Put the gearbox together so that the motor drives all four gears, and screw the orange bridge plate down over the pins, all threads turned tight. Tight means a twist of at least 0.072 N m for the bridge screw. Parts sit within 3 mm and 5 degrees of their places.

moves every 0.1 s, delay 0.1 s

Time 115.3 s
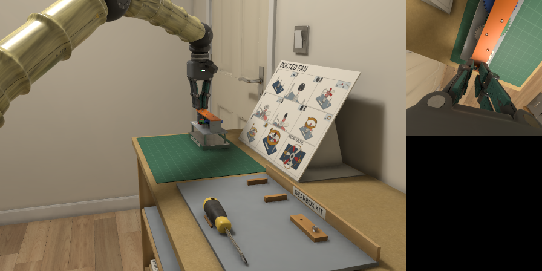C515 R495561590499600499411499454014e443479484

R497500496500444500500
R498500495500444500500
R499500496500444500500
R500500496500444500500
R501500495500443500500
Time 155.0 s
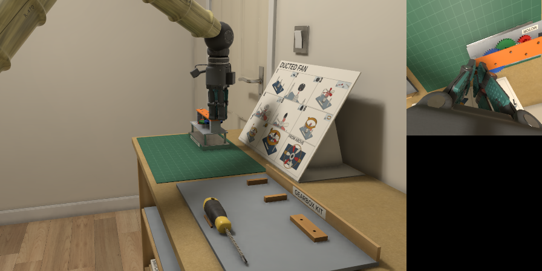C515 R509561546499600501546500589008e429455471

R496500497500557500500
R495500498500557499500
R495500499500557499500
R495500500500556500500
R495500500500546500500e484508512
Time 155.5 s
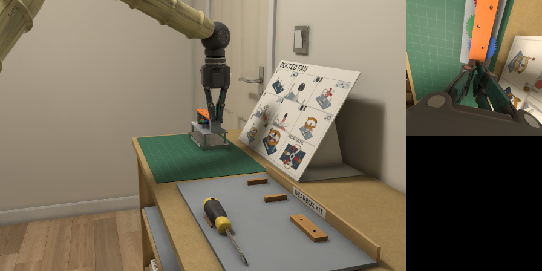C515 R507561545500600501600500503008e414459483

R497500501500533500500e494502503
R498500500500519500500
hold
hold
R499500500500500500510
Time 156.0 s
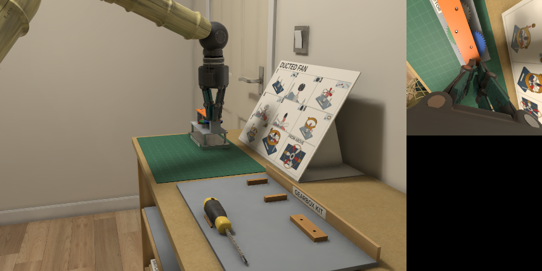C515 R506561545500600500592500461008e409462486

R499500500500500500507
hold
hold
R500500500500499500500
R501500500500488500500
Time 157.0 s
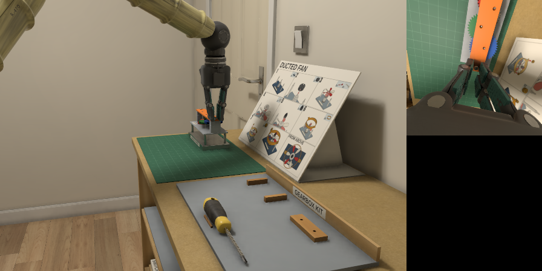C515 R508561545500600500596500528015e417457480

R503499503501443500500
R502499503500443500500e532495475
R502500504500443500500
R502500505500444500500
R500499505500444500500
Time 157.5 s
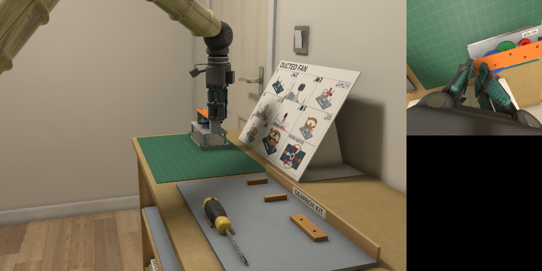C515 R509561547499600500522500598015e433454467

R498499505500444500500
R498500504501443500500
R498500503501443500500
R497500503500444500500
R495499503500444500500
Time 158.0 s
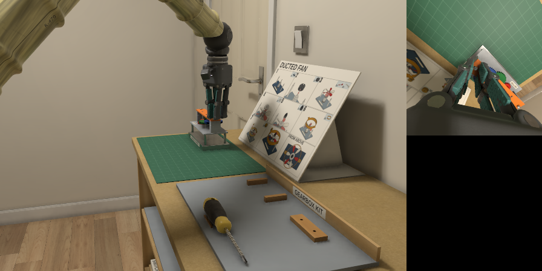C515 R509561549499600500426500567015e448456456

R495500502500444500500e527508481
R495500500500443500500e528510480
R495500500500443500500
R495500499500444500500
R495500498500444500500
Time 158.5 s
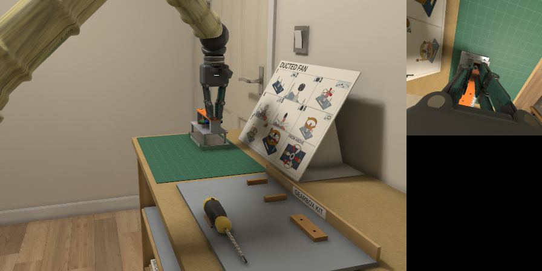C515 R506561550500600499405500468015e462460447

R496500497500444500500
R497500496500443500500
R498500496500443500500
R499500496500443500500e524518482
R499500495500444500500
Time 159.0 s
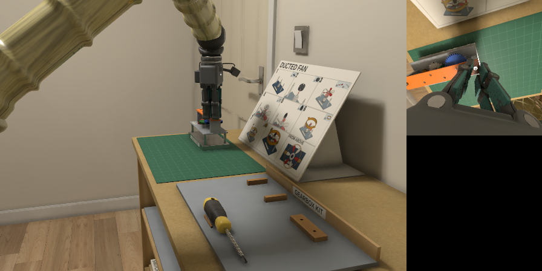C515 R505561548501600499482499402015e473467438

R501500495500445500500
R501500496500445500500
R501500497500445500500
R502501497500446500500e517519490
R503501498500454500500
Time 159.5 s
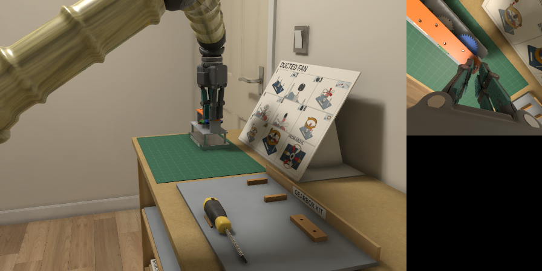C515 R505561546501600500575499434015e484476430

R502501498500466500500
R500500500500479500500
R499499500500491500500
hold
R500500500
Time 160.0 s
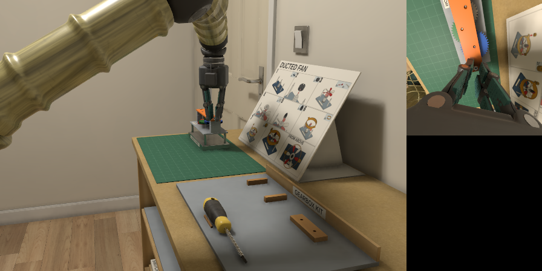C515 R506561545501600501596500474015e488481428

hold
R499500500500500500485
hold
hold
hold
R499499501500510500500
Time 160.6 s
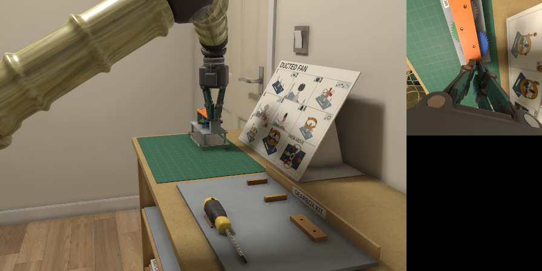C515 R507561545500600501596500474007e488481428

R498499501500526500500e495494503
R497499502500540500500
R496499503500549500500
R497499504500554500500
R497499505500556500500e484484511
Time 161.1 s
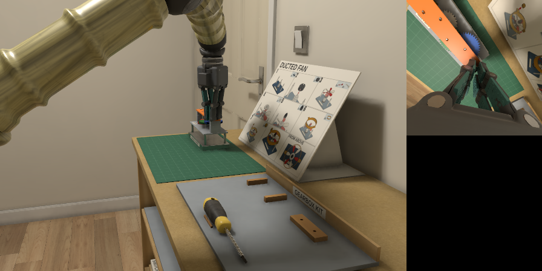C515 R505561546501600500569500428007e484476430

R498499505500556500500
R499499505500557500500
R500499505500558500500
R501499505500558500500
R502499504500558500500
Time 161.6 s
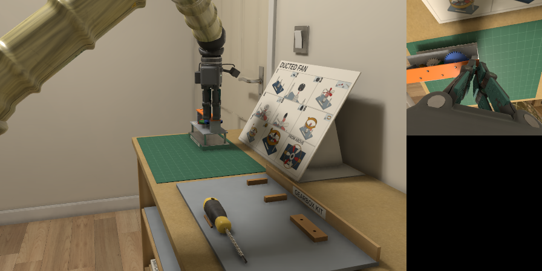C515 R505561548500600499471499404007e474467438

R503499503500559500500e479487516
R503499502500559500500
R504499501500558500500
R504499501499558500500
R504500500499559500500
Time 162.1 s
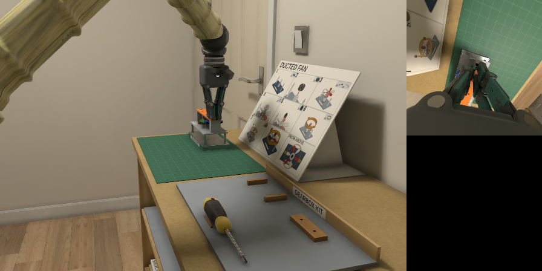C515 R507561550499600500402499482007e462460447

R503499499500559500500
R503500497500558500500e476492516
R502500496500558501500
R502500496500558501500
R501500495499559501500
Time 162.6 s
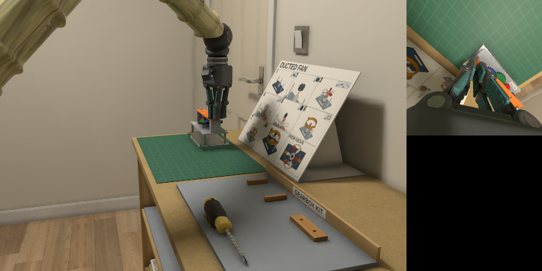C515 R509561549499600501439499579008e448455456

R499500495499559501500
R498500495499558500500
R497500496499558500500
R496500496499558500500
R496500497499558500500
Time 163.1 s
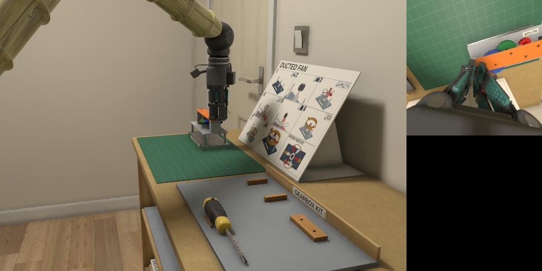C515 R509561546499600501542500591008e432454468

R495500497500559499500
R494500498500559499500
R494500499500558500500e471510523
R494500501499558500500e474513523
R495500501499553500500e476514522
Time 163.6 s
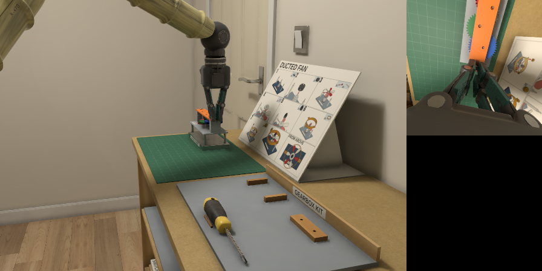C515 R507561545500600501600500504007e415458480

R496500502500539500500e482513517
R498500501500524500500
R499500501500511500500
hold
hold
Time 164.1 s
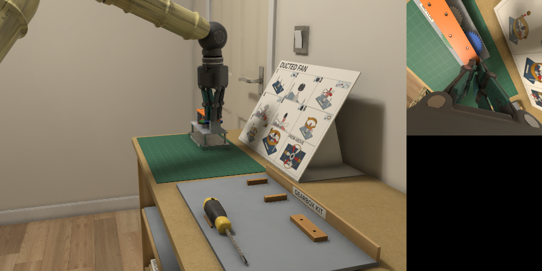C515 R506561546501600500583500444007e407463488

R500500500500499500510
R500500500500499500507
hold
hold
R499500500500499500500
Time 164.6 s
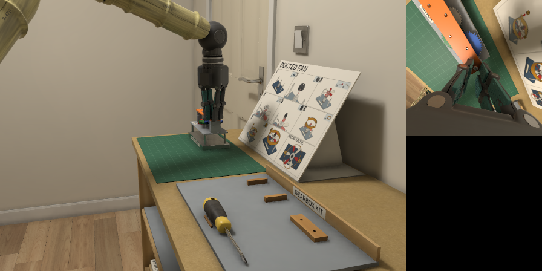C515 R506561546501600500583500444017e407463488

R500500500500487500500
R502499499500470500500
R504499498500457500500
R504499499500449500500
R504498500500445500500
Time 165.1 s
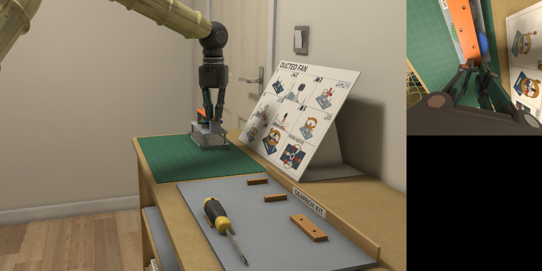C515 R506561545500600500598500480015e412460483

R504498501500444500500
R504499502500444500500
R504499503500444500500
R503500504500444500500
R502500504501444500500
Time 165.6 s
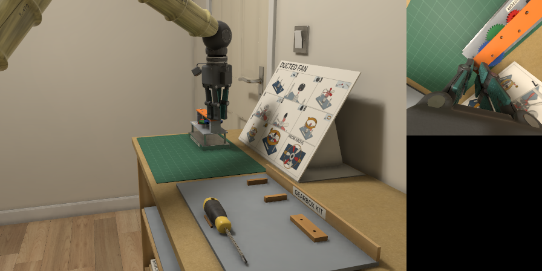C515 R509560546500600500567500574014e427454471

R500500504501444500500
R500499504500444500500
R499499505500444500500
R498500505500444500500
R497500504500445500500
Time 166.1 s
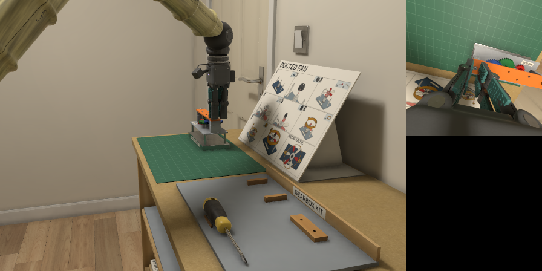C515 R509561548499600500468500595015e443454460

R496499503500444500500e529507480
R496500502500444500500
R496500501500444500500
R495500501500444500500
R494500500500445500500
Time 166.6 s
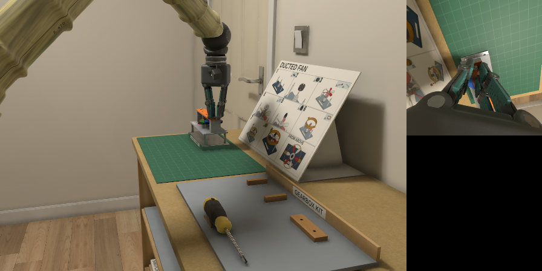C515 R508561550500600499402500520015e457458450

R495501499500445500500
R496501498500445500500
R497501498500455500500e521512484
R498500498500469500500
R498500499500484500500
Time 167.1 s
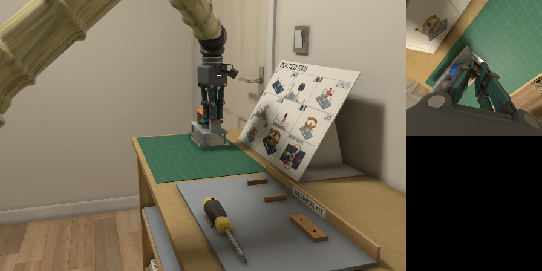C515 R505561549501600499429500430014e469464442

R498500500500494500485
hold
hold
hold
R500500500500502500500
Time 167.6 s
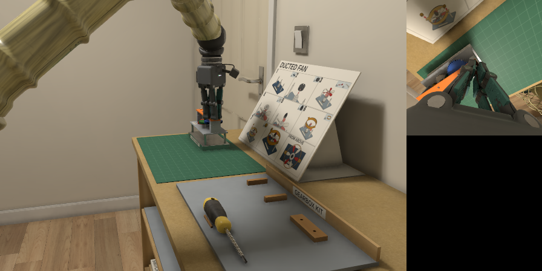C515 R505561549501600499440500420007e470465440

R501500501500513501500
R502500502500529501500
R502500502500543500500
R503500502500551499500
R504500501500554499500
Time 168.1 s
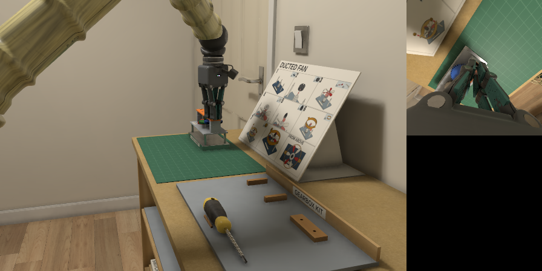C515 R506561550499600499414499448007e466463444

R504500500500555500500
R504500499499555500500e478491516
R503500498499555500500
R503500497499555500500
R502500497499555500500
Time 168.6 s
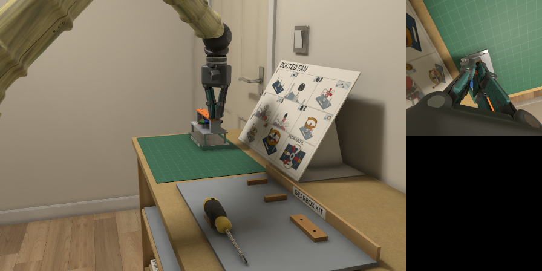C515 R508561550499600500411499546007e454457452

R501500496499555500500
R501500496499556500500
R499500495499556500500
R499500495499555500500
R498500496499555500500
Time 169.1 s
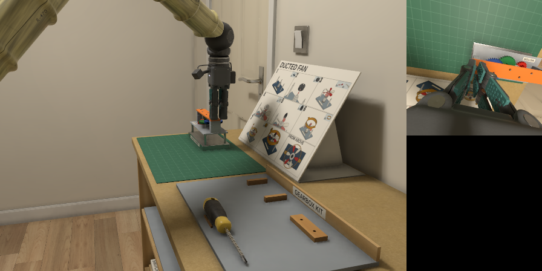C515 R510561548499600501496499600007e440454462

R497500496499555500500
R496500497499555500500e471503522
R495500498499555500500
R495500498499555500500
R495500499499555500500
